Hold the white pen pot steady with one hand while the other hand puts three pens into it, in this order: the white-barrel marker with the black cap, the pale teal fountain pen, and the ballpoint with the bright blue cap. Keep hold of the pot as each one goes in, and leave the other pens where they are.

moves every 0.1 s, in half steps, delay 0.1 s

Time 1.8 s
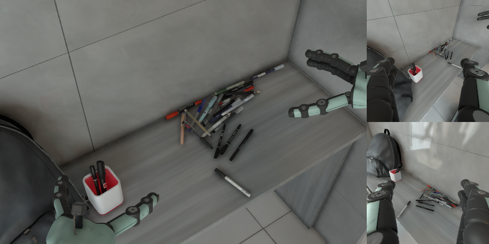C549 R577687444413531538536490593152t500408677i515590678m485590678e645602357 L465687365515540591599497484152t500592677i515409678m485409678e490600247

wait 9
R497502501498500499500 L503506502498500499500
R484512511491504488500t500504500i500497500m500497500 L517534511487502499500t500496500i500504500m500504500
R468522525483508478500t500507500i500493500m500493500 L531564522474504496500t500493500i500508500m500508500
R462526531480510471500t500510500i500490500m500490500 L536582525465502495500t500490500i500510500m500510500
R465528530480510471500t500510500i500490500m500490500 L535588524463500498500t500490500i500510500m500510500
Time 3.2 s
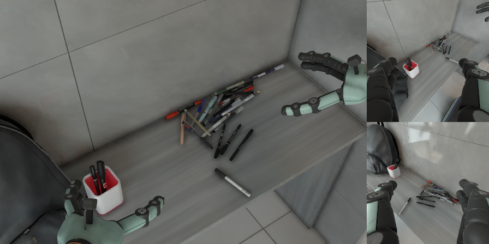C549 R573691448418543538539494592148t500414677i515584679m485584679e644602357 L469696368518550585598493483148t500586677i515416678m485416678e487600251

R470522526483510475500t500509499i500490499m500490499 L531582519466498502500t500491500i500510500m500510500
R471520524484510476500t500507499i500490499m500490499 L524574515469496504500t500493500i500510500m500510500
R469520523484510476500t500506500i500490500m500490500 L518568513472494506500t500494500i500510500m500510500
R470520521485510479500t500506500i500490500m500490500 L510566514476492509500t500494500i500510500m500510500
R472522523485508479500t500507500i500489500m500489500e466502528 L508564514478490510500t500493500i500504500m500504500
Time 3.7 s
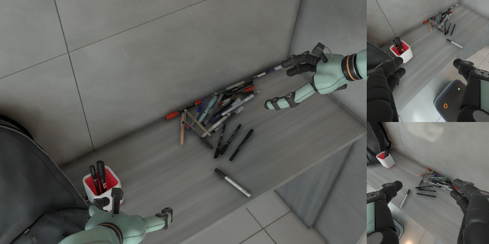C549 R565697454433566535545498589119t500427677i515568678m485568678e640602361 L476718373514573567599492489118t500573677i515432678m485432678e479602265

R471528517485508479500t500508500i500489500m500489500e455502531 L502564515478486512500t500493500i500504500m500504500
R465532511484510476500t500508500i500489500m500489500 L498564515479484515500t500501500e475520562
R461542502483510475500t500508500i500489500m500489500 L488562516482482517500i500499500m500499500e471526565
R462550493483510475500t500508500i500488497m500488497 L485556524487480520500t500500499i500501500m500501500
R461560480483510475500t500509500i500488492m500488492 L480552528493476522500t500495500
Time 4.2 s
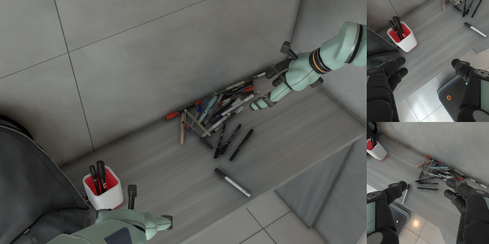C549 R557707457450582529552501585090t500439677i515551678m485551678e629603369 L474735377495584554600504503111t500570677i515436678m485436678e472607281

R457568471484510476500t500509500i500489488m500489488 L477546530501474522500t500488500i500507500m500507500
R456572465484510476500t500509500i500490486m500490486 L474538534506474520500t500477500i500517500m500517500
R455574463483510475500t500509495i500490490m500490490 L474530538511474521500t500499500i500501500m500501500
R453576461483510475500t500510490i500490495m500490495 L474524538516476519500t500507500i500494500m500494500
R454578460482510477500t500511486i500490498m500490498 L477522537523476517500
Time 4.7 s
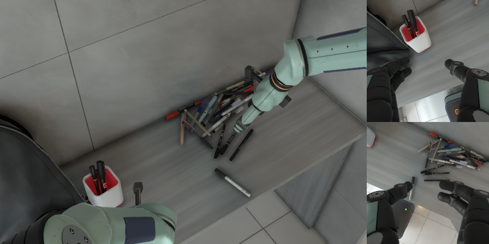C549 R546726449472594518560502580056t500454674i515532661m485532661e606606375 L467746386468579552594521527089t500556677i515445679m485445679e465618301

R454576460483508478500t500510487i500494499m500494499 L478518536527478514500t500505499
R458576462484508476500t500510492i500494500m500494500 L481514535529480511500
R460574466485508479500t500508496i500496500m500496500 L484510530529482506500
R462572470487506483500t500507499 L486508527530482505500
R471570475490504486500t500505500 L486508522531484503500
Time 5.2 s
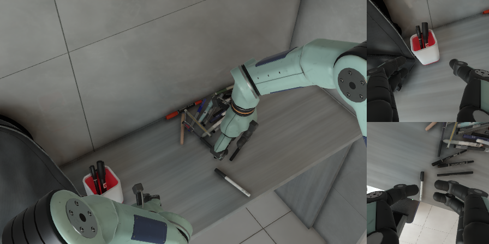C549 R535746438493600505566501575030t500470658i515523660m485523660e578617379 L462749395451562561585519549104t500564676i515438678m485438678e462631316

R478568482493504489500t500506500 L487508520532486501500e478558536
R487562490t500502499i500498499m500498499 L486508515534486498500
R493558496498502499500t500505498i500495498m500495498 L488506511534488498500
R501542498t500502500i500501500m500501500 L493502507525492497500
R503520499t500503500i500499500m500499500 L498500503513496499500
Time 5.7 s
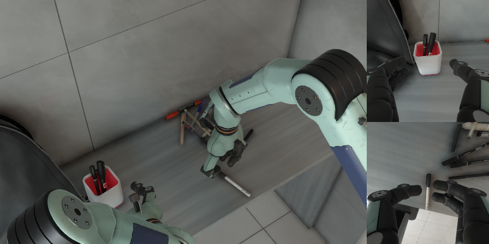C549 R531763435500600500568500573020t500477657i515519659m485519659e564628383 L458751400443543570578502562104t500564676i515438678m485438678e457645325

Rt500500501i500502501m500502501
hold
hold
R499502502
R499506502i500501500m500501500
R500510500
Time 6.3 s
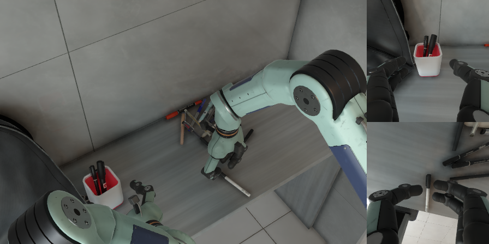C549 R531765435500600500568500573021t500477658i515521660m485521660e564630385 L458750400442541571578500563104t500564676i515438678m485438678e456648326

R500512500
R500510500
R499510502
R499510502
R500510500
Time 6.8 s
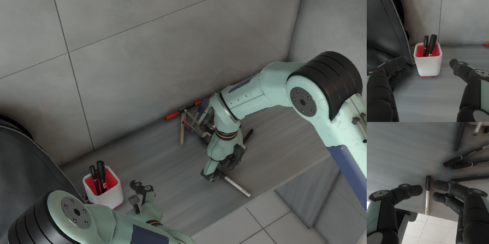C549 R531768435500600500568500573022t500477658i515522660m485522660e563632386 L458750400442541571578500563104t500564676i515438678m485438678e456648326

R500510500
R500512500
R499512502
R499510502
R500508500
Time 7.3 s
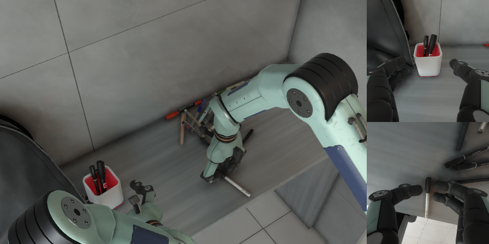C549 R531771435500600500568500573022t500477658i515522660m485522660e562634387 L458750400442541571578500563104t500564676i515438678m485438678e456648326

R502508501
R502508501
R500508500
R500508500
R500508500
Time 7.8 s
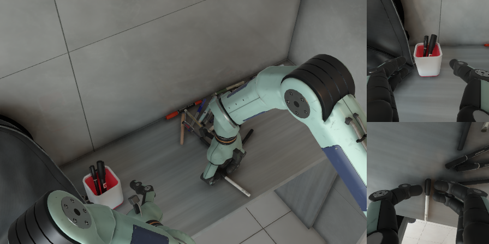C549 R531773436500600500568500573022t500477658i515522660m485522660e561635388 L458750400442541571578500563104t500564676i515438678m485438678e456648326

R500510500
R500510500
R500508500
R500500500
Ri500500501m500500501
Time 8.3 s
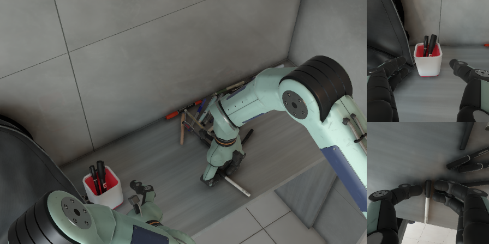C549 R531775436500600500568500573022t500477658i515522659m485522659e560636388 L458750400442541571578500563104t500564676i515438678m485438678e456648326

hold
hold
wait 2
R502502497t500503500i500497500m500497500
R504502498498498499500t500505500i500495500m500495500
R504502498i500495500
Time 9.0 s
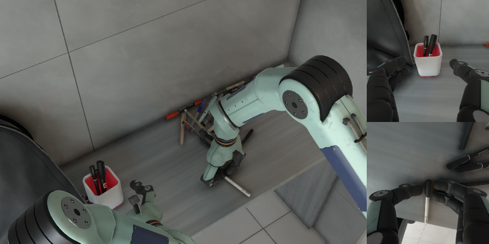C549 R531775435500600500568500573019t500479658i515520660m485520660e561636388 L458750400442541571578500563104t500564676i515438678m485438678e456648326

Rt500504500i500495500m500495500
Ri500495500m500495500
Rt500498500i500499500m500495500
Rt500501499i500499499m500499499
Rt500505497i500497498m500497498 L499500502t500496500i500501500m500501500
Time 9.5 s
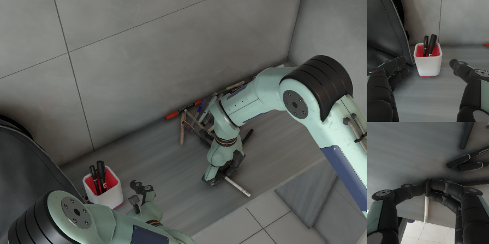C549 R531775435500600500568500574011t500481659i515515660m485514660e561636388 L458750400442541571578500563104t500564676i515438678m485438678e456648326

R498498499t500509495i500494497m500496497 L495506508i500504500m500504500
R500492500m500495497 L487514518t500491500
R500488500t500508497i500493497m500493497 L483518523t500500501i500500499m500500499
R500484500t500507498 L483516523t500502500i500500499m500500499
R500480500 L485514521t500493500i500508500m500508500
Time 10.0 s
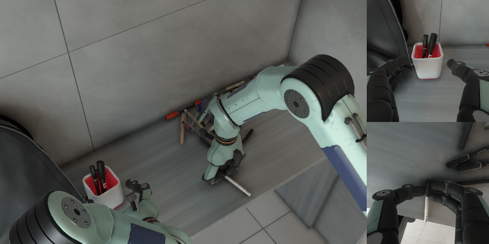C549 R531773435500600500568500574008t500484657i515515659m485515660e561635388 L455753404442541571577500563096t500559677i515440678m485440678e455650327

R500476500 L483516520t500501499i500501500m500501500
R500468500 L484516518t500501500
R500462500 L487512518i500497500m500497500
R500474500 L493506512
R500490500
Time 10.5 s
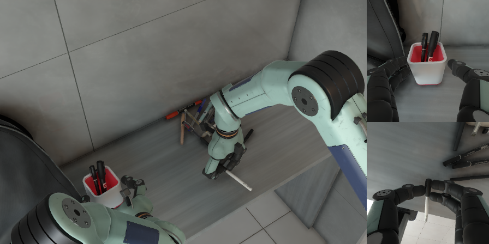C549 R531765435500600500568500574008t500484657i515515660m485515660e563631385 L451757409442541571577500563095t500560677i515442678m485442678e454654329

hold
hold
R498468499504496509500 Lt500498500i500502500m500502500
R497438498506490520500 L500500500t500494500i500505500m500505500
R492428495508486529500 Li500505500m500505500
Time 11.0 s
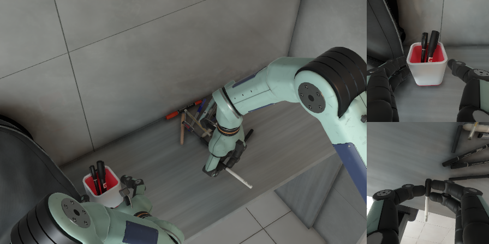C549 R531760435496600501566502575008t500484657i515515660m485515660e566628384 L451757409442541571577500563094t500559677i515443678m485443678e454654329

R484438492508484529500 Li500505500m500505500
R471446489507484530500 Lt500497500i500505500m500505500
R464452487508484533500 Lt500496500i500505500m500505500
R464454487508484533500 Lt500496500i500505500m500505500
R462454488508484533500t500505498 Lt500501500i500505500m500505500
